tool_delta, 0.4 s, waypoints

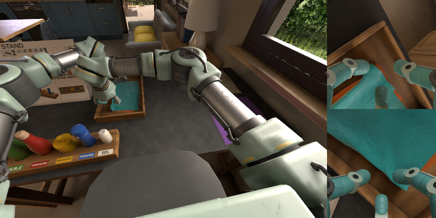R -257 400 418, -19 89 41, 9 43 -90, 33, tips 0 -25 146, 22 12 146, -21 12 147. L -305 399 616, -11 84 53, -12 -54 83, 36, tips 0 26 147, 23 -13 147, -23 -13 147. Base. Head -10 48. Camera 470, 0 75 66, 100 0 0

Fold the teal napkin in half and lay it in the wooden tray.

R505507515500500500501t500500500i500500500m500500500 L500490514500500500501t500500500i500500500m500500500 B500500500 E500500
